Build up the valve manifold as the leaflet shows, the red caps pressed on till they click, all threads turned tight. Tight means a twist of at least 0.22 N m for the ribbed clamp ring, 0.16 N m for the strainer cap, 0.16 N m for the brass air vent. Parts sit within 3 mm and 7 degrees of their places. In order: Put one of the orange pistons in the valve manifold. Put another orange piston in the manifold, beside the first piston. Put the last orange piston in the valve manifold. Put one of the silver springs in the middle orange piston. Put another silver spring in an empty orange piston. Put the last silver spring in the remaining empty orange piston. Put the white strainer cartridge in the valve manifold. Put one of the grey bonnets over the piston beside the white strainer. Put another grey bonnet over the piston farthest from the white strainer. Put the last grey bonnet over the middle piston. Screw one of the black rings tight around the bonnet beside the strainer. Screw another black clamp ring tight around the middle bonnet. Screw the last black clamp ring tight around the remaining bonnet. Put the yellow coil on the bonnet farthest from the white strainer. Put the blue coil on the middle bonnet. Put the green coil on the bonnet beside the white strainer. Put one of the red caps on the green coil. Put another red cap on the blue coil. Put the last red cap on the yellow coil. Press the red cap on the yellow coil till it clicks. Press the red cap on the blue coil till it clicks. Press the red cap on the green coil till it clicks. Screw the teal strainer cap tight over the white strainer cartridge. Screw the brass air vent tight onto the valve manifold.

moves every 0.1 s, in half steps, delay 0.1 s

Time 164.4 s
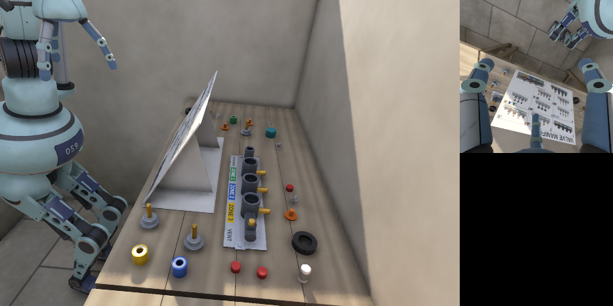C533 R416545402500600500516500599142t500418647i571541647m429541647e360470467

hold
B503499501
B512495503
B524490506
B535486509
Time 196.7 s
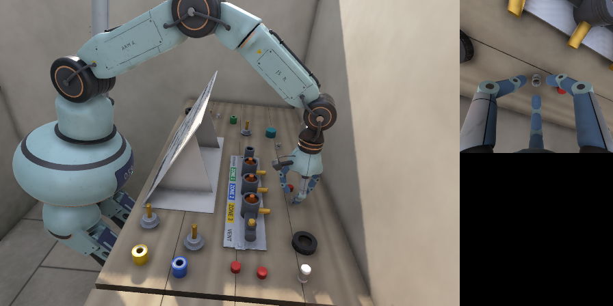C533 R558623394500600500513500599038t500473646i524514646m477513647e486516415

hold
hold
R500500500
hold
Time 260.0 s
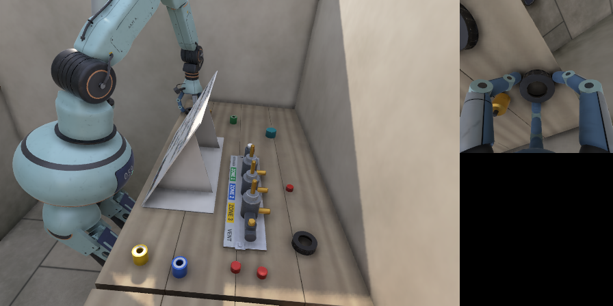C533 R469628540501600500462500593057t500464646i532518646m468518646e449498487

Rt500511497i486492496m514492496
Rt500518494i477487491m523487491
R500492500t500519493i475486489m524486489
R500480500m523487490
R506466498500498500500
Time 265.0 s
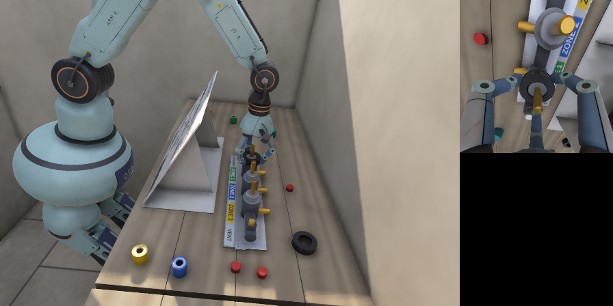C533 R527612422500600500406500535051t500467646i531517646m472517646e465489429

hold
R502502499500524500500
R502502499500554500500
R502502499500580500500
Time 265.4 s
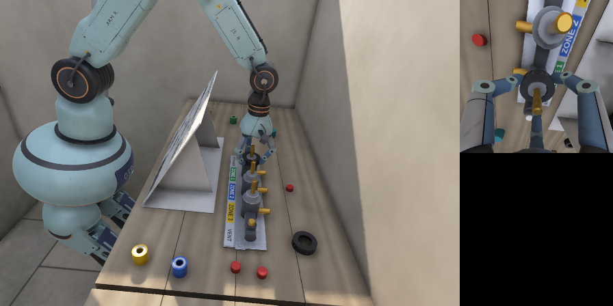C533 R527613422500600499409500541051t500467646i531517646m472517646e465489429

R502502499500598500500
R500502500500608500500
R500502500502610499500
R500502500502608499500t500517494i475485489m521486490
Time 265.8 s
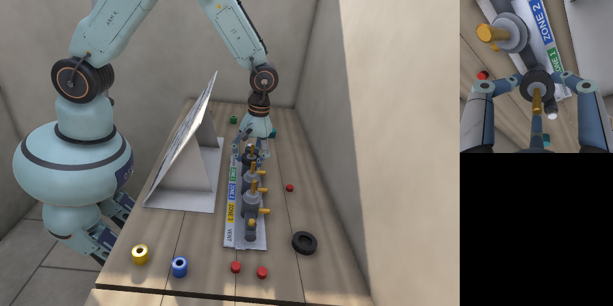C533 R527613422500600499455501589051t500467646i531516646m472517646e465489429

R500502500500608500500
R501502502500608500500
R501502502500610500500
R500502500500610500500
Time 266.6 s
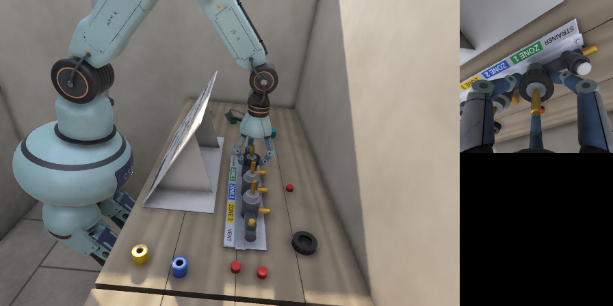C533 R527613422500600500591500541051t500466646i530516646m472515646e465489428

R501502502499610498500
R501500502499610498500
R501502502499608498500
R503502501501610497500
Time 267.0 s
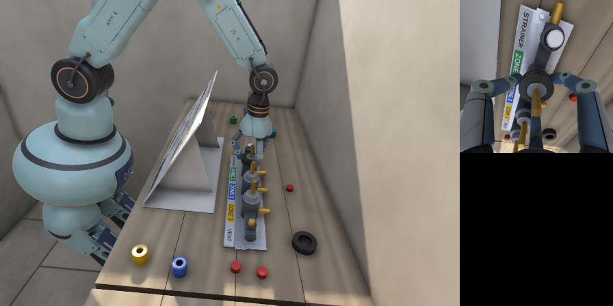C533 R527613422500600499593500462051t500466646i530516646m471515646e465489429

R503500501502610499500
R503500501500608500500
R503502501498608501500
R503502501499610498500
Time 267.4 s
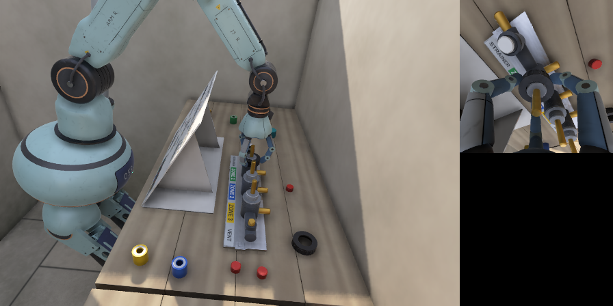C533 R526613422500600500537500407051t500466646i529516646m471515646e465489428

R503500501499610498500i478485490
R503500501500610500500
R504502500500610500500
R504500500500610500500
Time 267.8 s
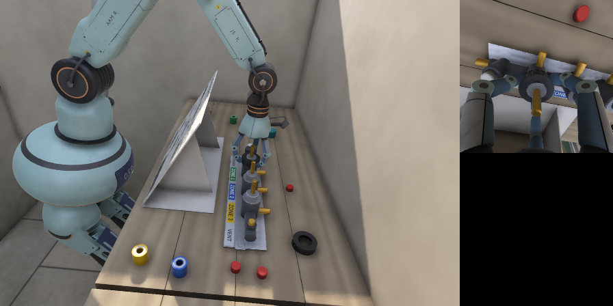C533 R526613422500600500459500409051t500466646i530517646m471516646e465489428

R503500501498606501500
R504502500498596501500
R504500500500580500500
R502500499500546500500
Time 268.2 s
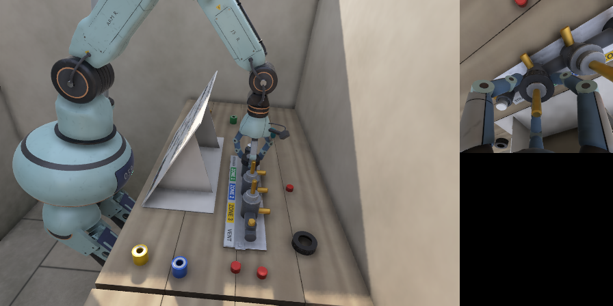C533 R527614422500600500407500463051t500467646i530517646m471516646e465489429

R502500499500516500500
hold
hold
Rt500509498i488492496m512493496
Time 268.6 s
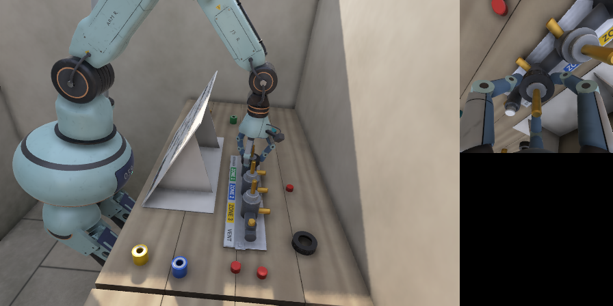C533 R527614422500600500401500483052t500466646i530517646m471516646e465489428

Rt500501500i500500501m501500500
R502500499500498500500t500498500i502501500m498501500
R502502499500494500500t500496500i503502500m497502500
R502502499500478500500
R502500499500458500500
R500498500500432500500i501500500m499500500
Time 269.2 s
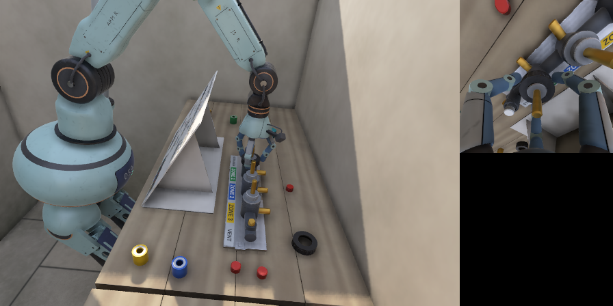C533 R527614422500600500403500476059t500463646i533519646m468518646e465489428

R498498501500408500500
R500498500500398500500
R500500500500396500500m499501500
R500500500500396500500t500499500i501501500
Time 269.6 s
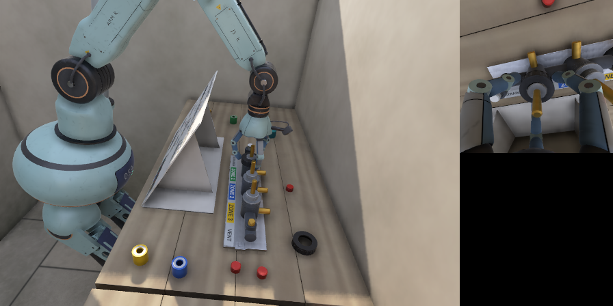C533 R527613422500600500436500424060t500462646i534519646m467518646e465489429

R500500500500394500500
R500500500500394500500
R500500500500394500500t500499500m499501500
R500500500500396500500
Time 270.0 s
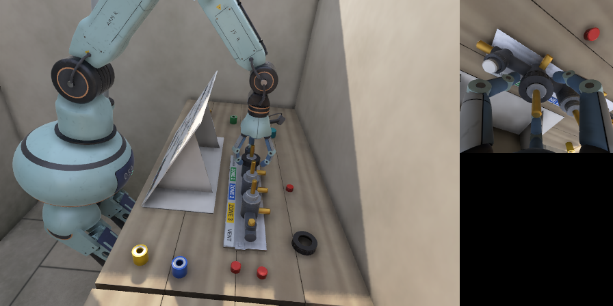C533 R527613422500600500508500400062t500461646i534520646m466519646e465489429

R500500500500394500500
R500500500500394500500
R500500500500396500500
R500500500500396500500
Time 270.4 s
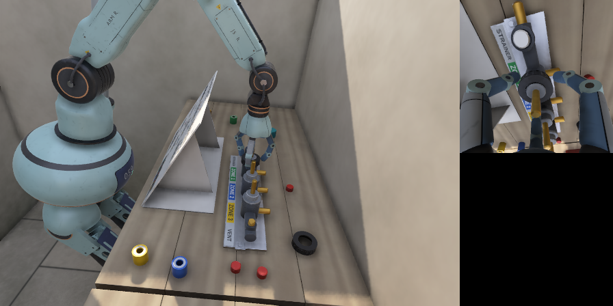C533 R527613422501600500576499435063t500461646i534520646m465520646e465489429

R500500500500396500500
R500500500500396500500
R500500500500396500500
R500500500498396501500
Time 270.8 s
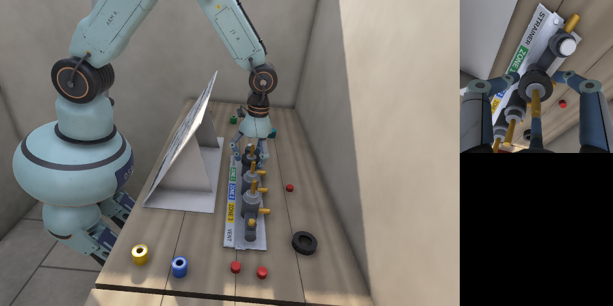C533 R527613422501600500600499508063t500461646i534520646m465520646e465489428

R500500500498394501500
R500500500500394500500
R500500500500396500500
R500500500500396500500
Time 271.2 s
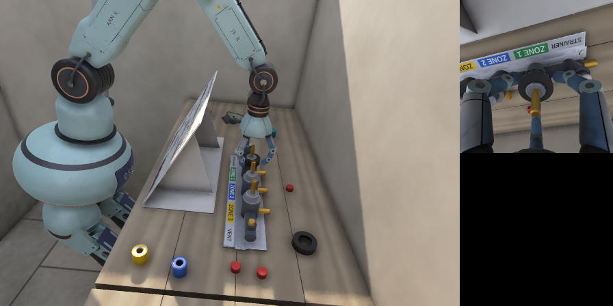C533 R527613422501600500565500576063t500461646i534520646m465520646e465489429

R500500500500398500500
R500500500500408500500
R500500500500424500500
R500500500500456500500
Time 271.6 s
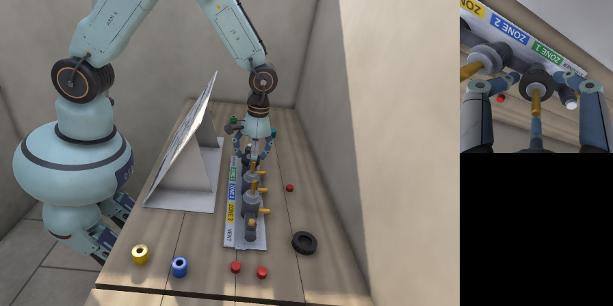C533 R527613422501600500497500600063t500461646i534520646m465520646e465489428

hold
hold
hold
Rt500504500i496498500m504498500
hold
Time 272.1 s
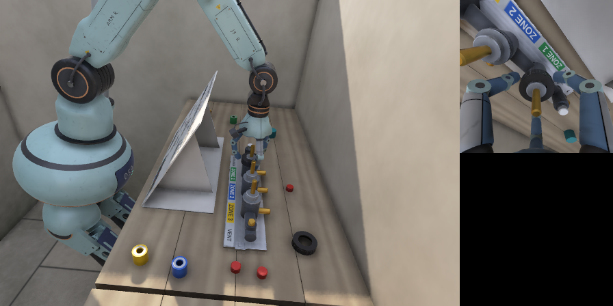C533 R527613422501600500477500597063t500461646i534520646m465520646e465489428

Ri496498500
Rt500504500i496498500m504498500
Rt500502500i496498499
Rt500510498i486492496m512493496
Rt500517495i478487491m521488492
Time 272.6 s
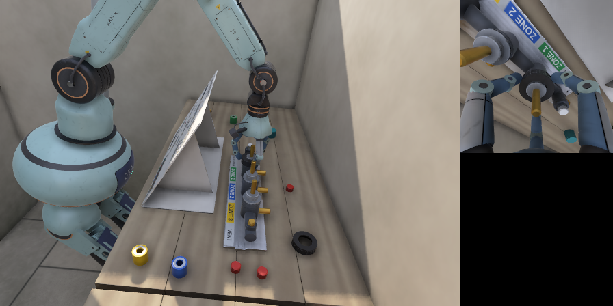C533 R527613422501600500478500597053t500466646i530518646m471517646e465489428

Rt500519493i475485489m523487490
R500500500500512500500
R500500500500536500500m521488491
R500500500500564500500
R500500500500588500500
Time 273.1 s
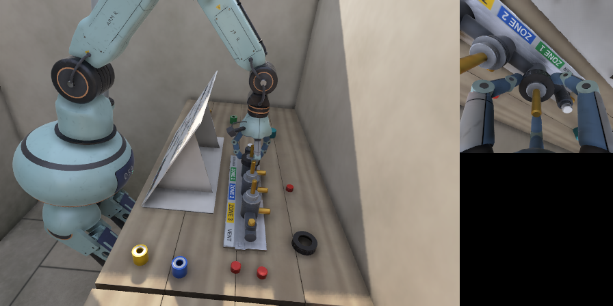C533 R527613422501600500496500600051t500466646i530517646m472516646e465489428

R500500500500600500500
R500500500500604500500
R501500502500604500500
R501500502500604500500
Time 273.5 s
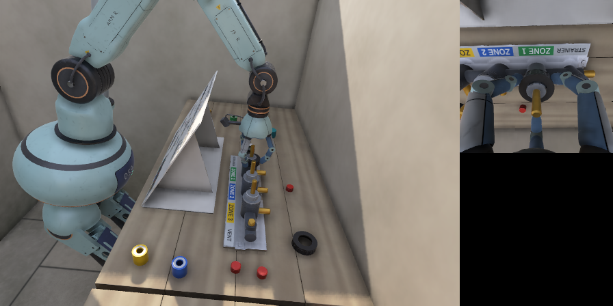C533 R527614422501600500564500577051t500466646i530517646m472516646e465489428

R501500502500604500500
R501500502500606500500
R501500502502604499500
R501500502502602499500i478486490
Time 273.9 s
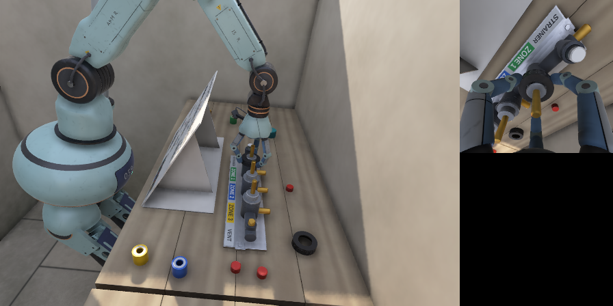C533 R527614422500600499600500510051t500466646i529517646m471515646e465489429

R501500502500604500500
R501500502500606500500
R503500501500604500500
R503500501500604500500
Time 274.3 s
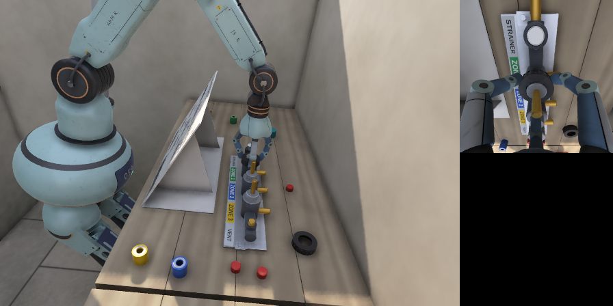C533 R527614422500600500577500437051t500466646i529517646m471516646e465489428

R503500503499604498500
R503500503499604498500
R503500501502602499500i479484490
R503500501502604499500
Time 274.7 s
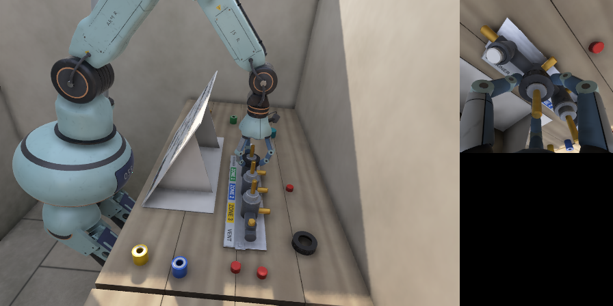C533 R526614422500600499511499401051t500466646i529518646m471516646e465490429

R503500501499604498500
R504500500499604498500
R504500500500604500500
R504500500500606500500
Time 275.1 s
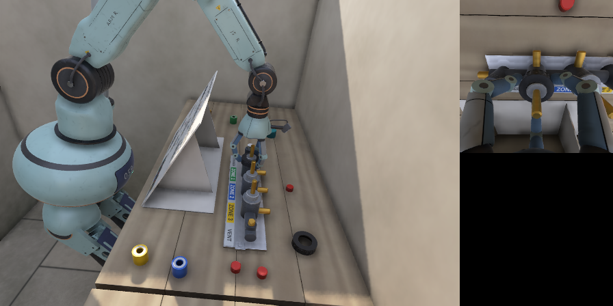C533 R526614422500600500438500421051t500466646i529517646m471516646e465489428

R504500500499598498500
R504500500499584498500
R504500499500558500500
R504500499500528500500
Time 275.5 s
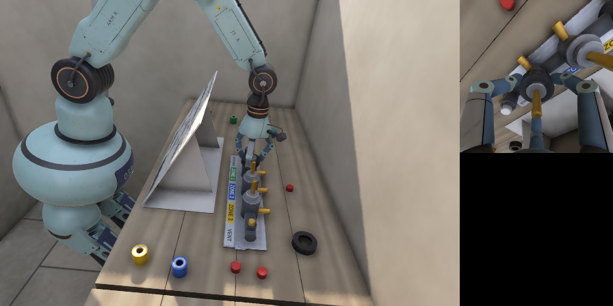C533 R526614422500600500403500477051t500466646i530517646m472517646e465490429

hold
hold
Rt500513496i483487493m517491494
R504500499499496498500t500505499i494496499m506497499
Rt500499500i501500500m499500500
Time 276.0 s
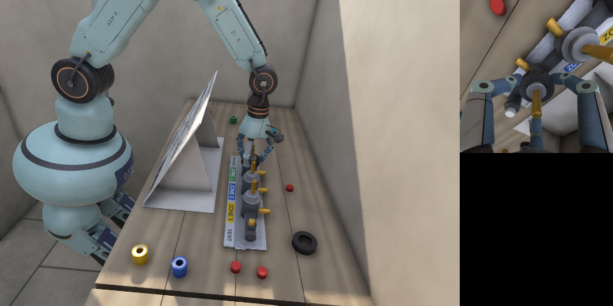C533 R526614422500600500401500484051t500466645i530517646m472517646e465490429

R502500499500492500500t500497500i503501500m497501500
R502500499500478500500t500496500i503501500m497501500
R502500499500458500500m498501500
R500500500500430500500t500499500
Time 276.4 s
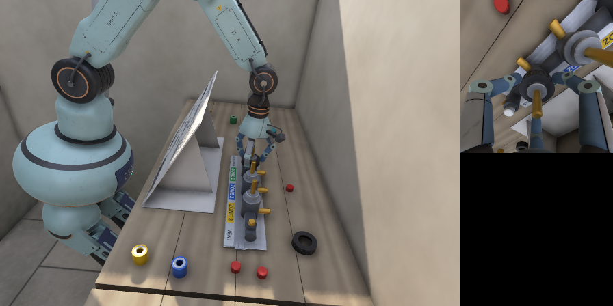C533 R527614422500600500403500476058t500464646i532519646m468518646e465490429

R500500500500406500500m500501500
R500500500500398500500
R500500500500396500500t500499500i501500500m499501500
R500500500500396500500
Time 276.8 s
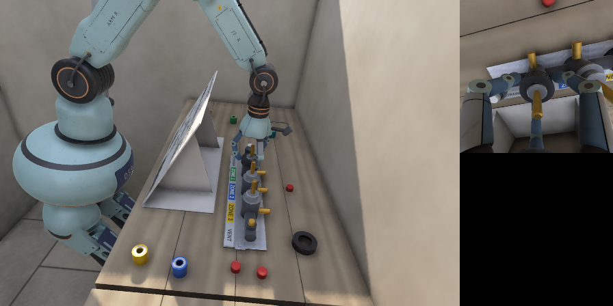C533 R527614422500600500436500423060t500462646i533520646m467519646e465490429

R500500500500396500500
R500500500500394500500
R500500500500396500500
R500500500500396500500t500499501m499501500
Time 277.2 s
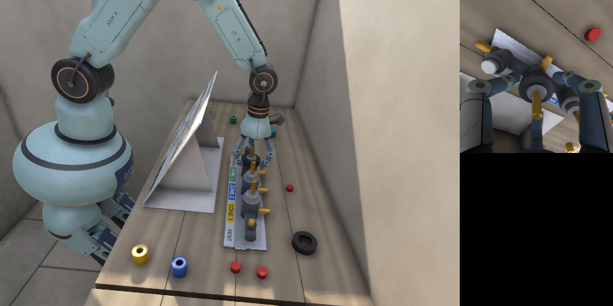C533 R527614422501600499508499400061t500462646i534519646m467519646e465490429

R500500500500396500500
R500500500500394500500
R500500500501396502500
R499500498501396502500
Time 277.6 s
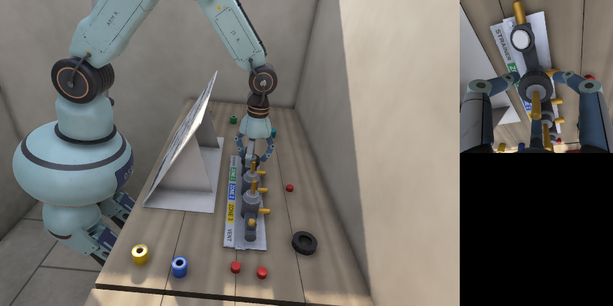C533 R527614422501600500576499436063t500461647i534519646m466520646e465489429

R500500500500396500500i501501500
R500500500500396500500
R500500500500396500500
R500500500500396500500
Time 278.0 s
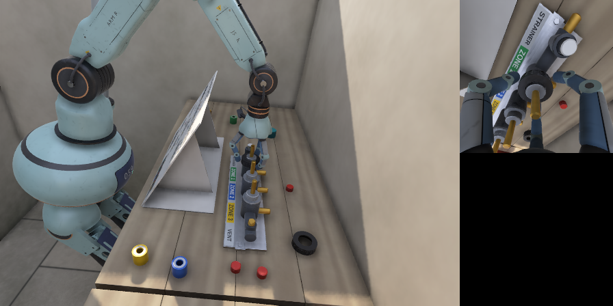C533 R527614422500600500600500508063t500461647i534520646m466520646e465490428

R500500500500394500500
R500500500500394500500
R500500500500396500500
R500500500500396500500
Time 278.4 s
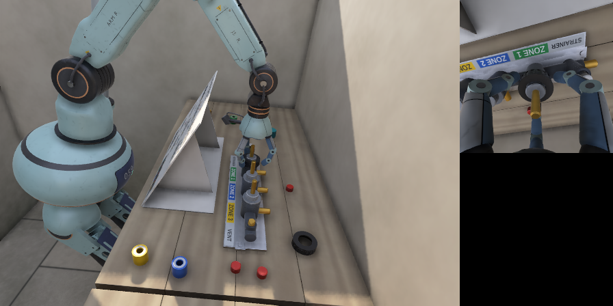C533 R527614422500600500565500576064t500461647i535520646m466520646e465490428

R500500500500398500500
R500500500500408500500
R500500500499426498500
R500500500499456498500
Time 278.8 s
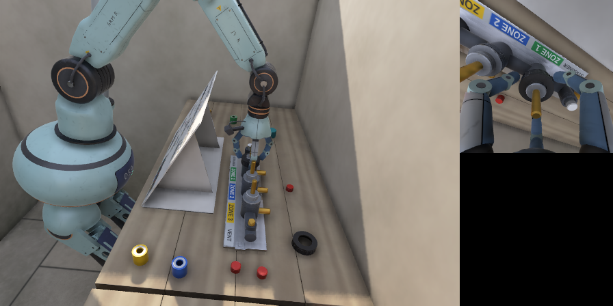C533 R527614422500600500497500600064t500461647i535520646m466520646e465490428

hold
hold
hold
Rt500505500i496497500m504497500
hold
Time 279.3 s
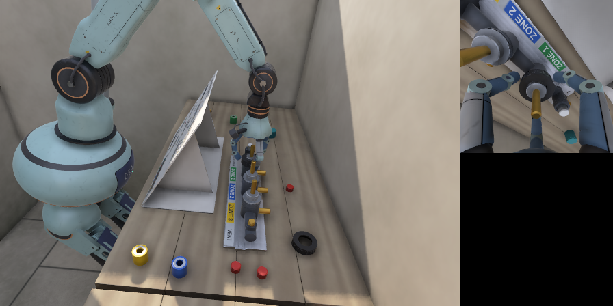C533 R527614422501600500477500597064t500461647i535520646m466520646e465489428

Rt500505500
Rt500504500i500500501m504498500
Rt500507498i491495498m507496498
Rt500514495i482489493m516491494
Rt500520492i474485488m523487489
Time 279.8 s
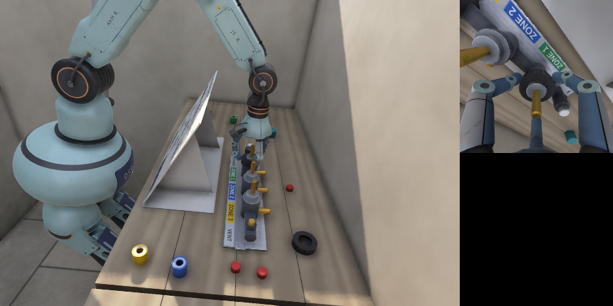C533 R527614422501600500478500597054t500466647i531518647m471517646e465489428

Ri475485489m522487490
R500498500500512500500
R500498500500536500500
R500498500500564500500
R500498500500588500500
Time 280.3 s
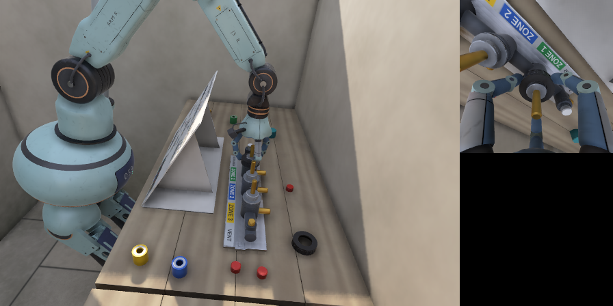C533 R527614422501600500490500599051t500467646i530518646m472516645e465490428

R501498502500600500500
R501500502500604500500
R501500502500604500500
R501498502502606499500
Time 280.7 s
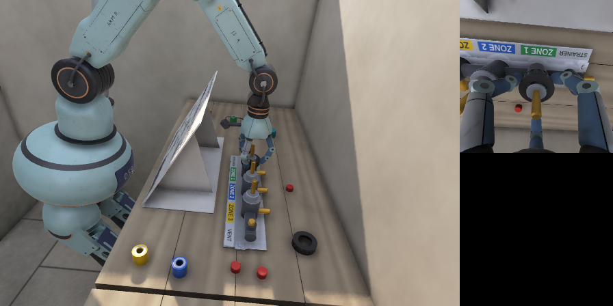C533 R527614422501600499556500583051t500466646i530517646m472516645e465490429

R501500502502604499500
R501500502500604500500i477486490m522489491
R501498502500604500500
R501498502500604500500
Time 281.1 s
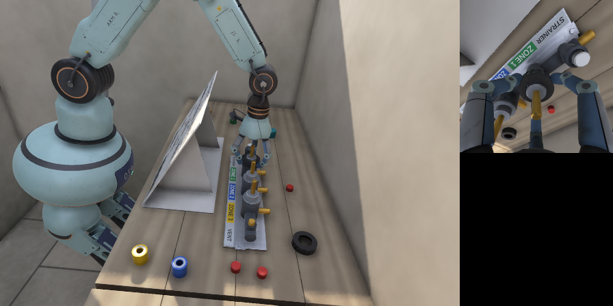C533 R527614422500600500598500519051t500466646i530517646m472515645e465490428

R501500502500604500500
R503500503499604498500
R503498503499604498500
R503498503502604499500
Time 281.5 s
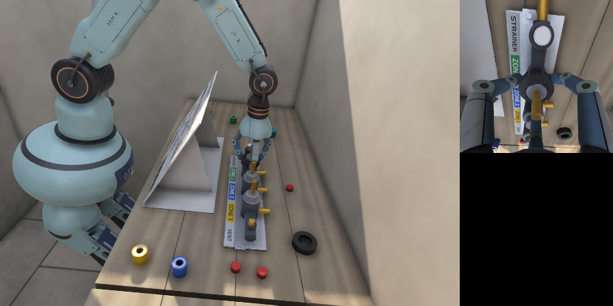C533 R527614422500600499583500445051t500466646i530517646m471516645e465490428

R503500501502604499500
R503500501499602498500
R503498501499604498500
R504500500500604500500
